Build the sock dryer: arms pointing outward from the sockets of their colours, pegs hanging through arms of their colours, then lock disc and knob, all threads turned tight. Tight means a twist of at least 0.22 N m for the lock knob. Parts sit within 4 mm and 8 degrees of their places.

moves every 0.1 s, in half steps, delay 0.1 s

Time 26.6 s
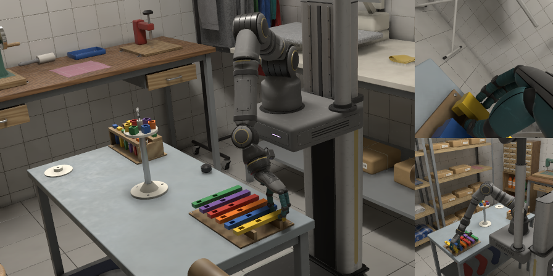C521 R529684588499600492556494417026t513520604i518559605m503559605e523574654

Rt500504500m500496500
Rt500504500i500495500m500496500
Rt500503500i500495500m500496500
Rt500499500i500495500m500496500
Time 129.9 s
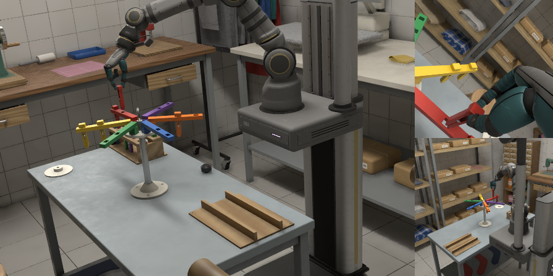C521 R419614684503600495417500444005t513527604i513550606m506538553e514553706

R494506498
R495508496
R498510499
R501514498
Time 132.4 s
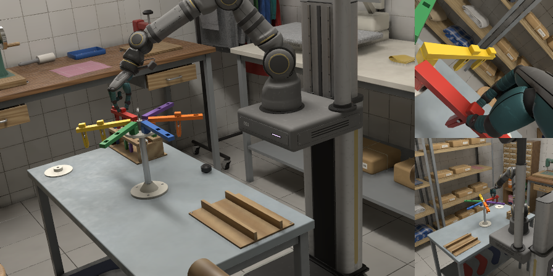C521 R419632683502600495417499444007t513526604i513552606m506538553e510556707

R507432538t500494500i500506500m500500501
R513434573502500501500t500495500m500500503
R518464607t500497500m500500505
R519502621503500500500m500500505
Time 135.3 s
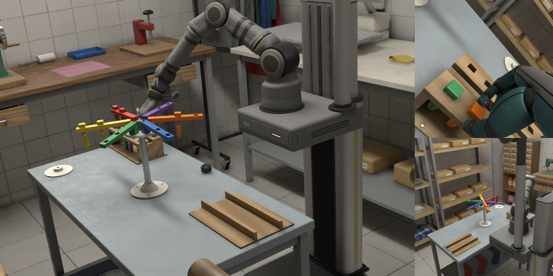C521 R429673740500600500417500444014t513520605i513558605m505536562e503574737

Rt500504500i500497500
Rt500504500i500497500
Rt499504500i499497500
Rt500504500i500496500
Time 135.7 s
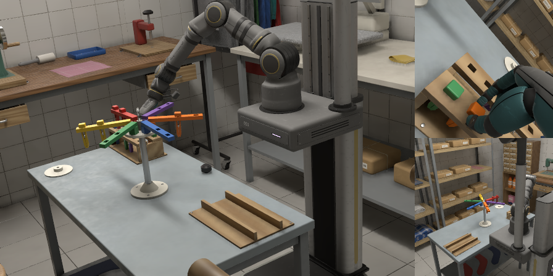C521 R429673740500600500417500444006t513527605i513554605m505536562e503574737

Rt500501500i499500500
Rt501504499i501496499m500500499
Rt501508497i501492497m500500498
Rt501510496i502490497m500500497
Rm500500497
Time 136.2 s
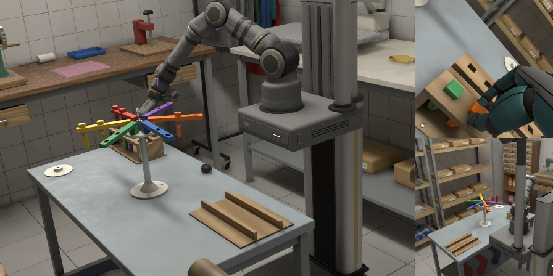C521 R429673740500600500417500444003t513528604i513553605m505536561e503574737

R500484500t500510497m500500497
R500456500i501490497m500500497
R498420499
R498390499t501510497m500500497
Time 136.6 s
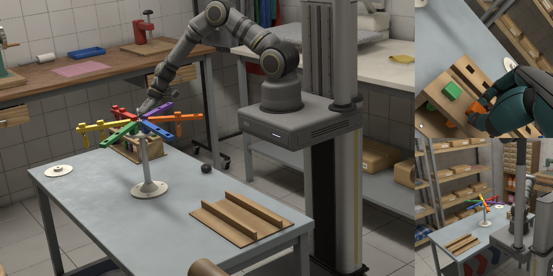C521 R429670740500600499417500444003t513529604i513553605m505536558e504572736

R501370496500498500500
R508362488500494500500
R518368471500488500500m500500498
R533380447500478500500
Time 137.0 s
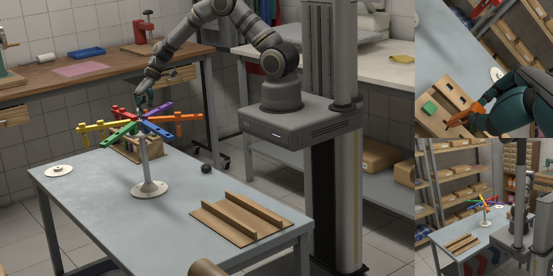C521 R429649740500600500418500443003t513529604i513553605m505536555e510562729

R547396422500470500500
R558410407502462501500
R563420398502460501500m500501499
R566424395500458500500
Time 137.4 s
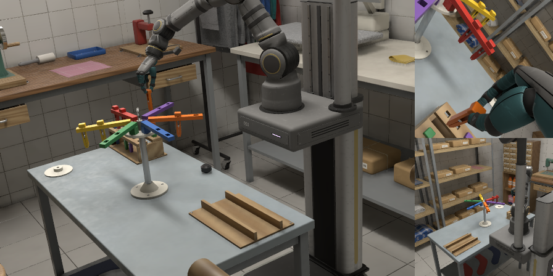C521 R437630728499600500428500431003t513529604i513553605m505536554e520552721

R566426395500458500500
R567430394500456500500
R567434391500456500500
R568440389500456500500
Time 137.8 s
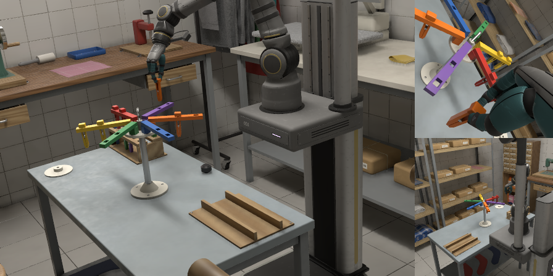C521 R448617710498600501447500415003t513529604i513553605m505537553e532546711

R569446388500456500500
R572456385500454500500
R573468381499454502500
R574482379499456502500
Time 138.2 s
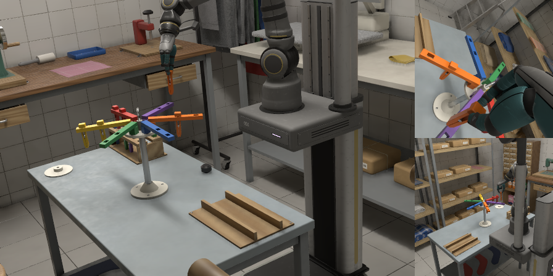C521 R461607691497600501471500404003t513529604i513553605m505537553e542544703

R575500382499458502500
R571520386500460500500
R558540407500466500500
R537554440498478499500
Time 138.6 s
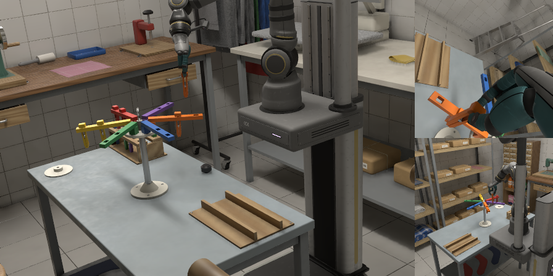C521 R474606670495600500497500400003t513529604i513553605m505537553e550544699

R519548469
R506530490498496499500
hold
hold
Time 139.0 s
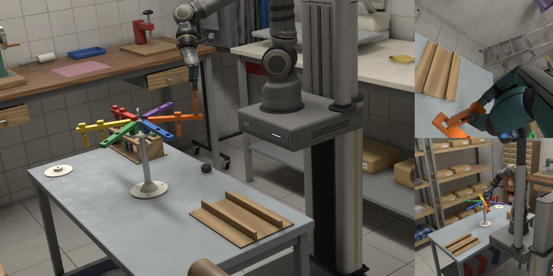C521 R480614662496600500507500400003t513529604i513553605m505537553e550544699

hold
R497500500
hold
R497502500
R497506500
R497510500
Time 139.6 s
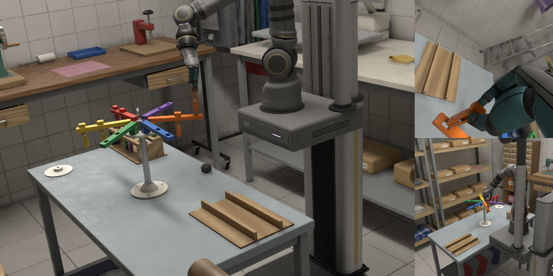C521 R479614662496600499507500400003t513529604i513553605m505537553e550544699

R497512500
R497512500
R498514499
R498514499
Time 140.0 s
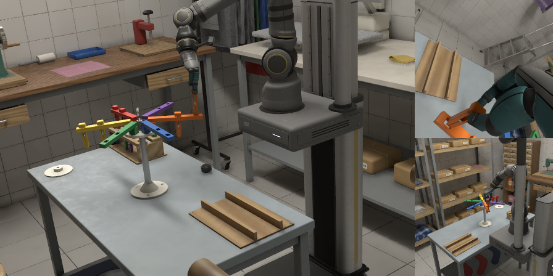C521 R479616662496600499507500400003t513529604i513553605m505537553e549544699

hold
hold
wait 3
R497500503
hold
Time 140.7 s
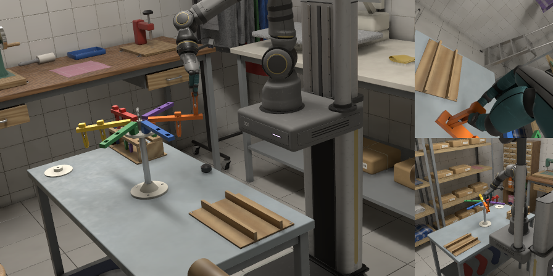C521 R479618661496600499507500400003t513529604i513553605m505537553e548544700

hold
hold
hold
R497520500
R497540500497500500500
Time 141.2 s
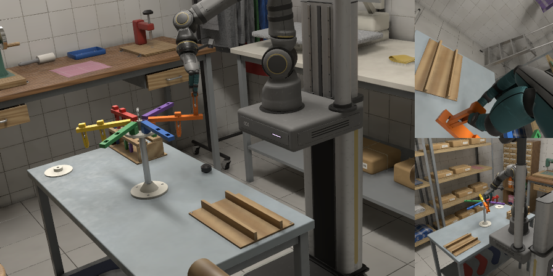C521 R479618662496600499507500400003t513529604i513553605m505537553e548544700

R496558502497498500500
R496562502496498502500
R496558502
R497548503497500500500
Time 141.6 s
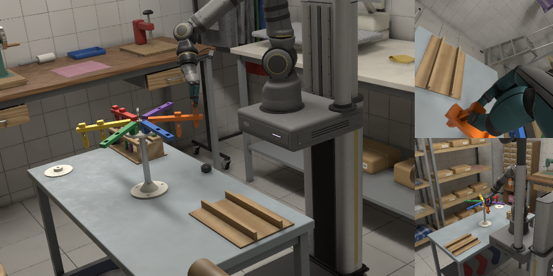C521 R479628662496600497508498400003t513529604i513553605m505537553e544544701

R497530503
hold
hold
hold
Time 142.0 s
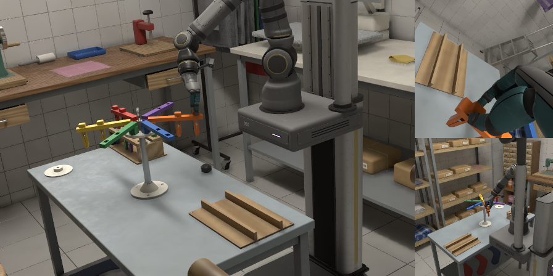C521 R478633662496600497508497400003t513529604i513553605m505537553e539545702

R500498500t501507498i501493498
R500496500t500502499i500498499
Rt500499500i500501500
R497492500t500499500i500501500
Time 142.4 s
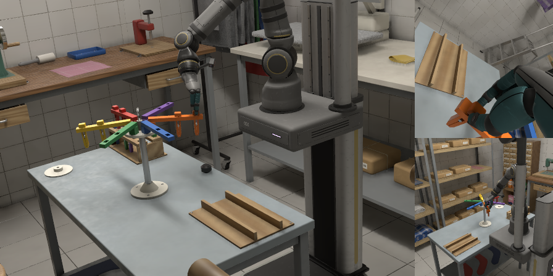C521 R478633662496600497508497400005t513528604i513554605m505537553e540544702

R496472502t500498500i500502500
R489450509499502502500t500498500i500502500
R471436536499510504500t500496500i500504500
R449436564501518508500t500495500i500503500m500499503
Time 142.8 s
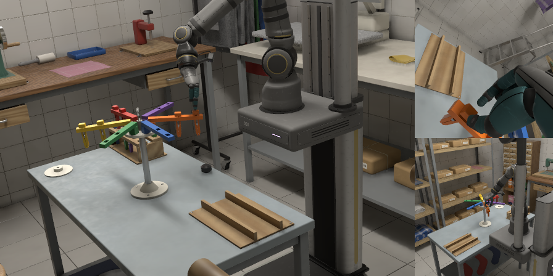C521 R477627663495600496508497400008t512526604i513556605m505537553e542544701

R428454588501524511500t500495500m500500505
R416476602502528513500m500500506
R411496608502530513500m500500505
R411504611502532513500m500500504
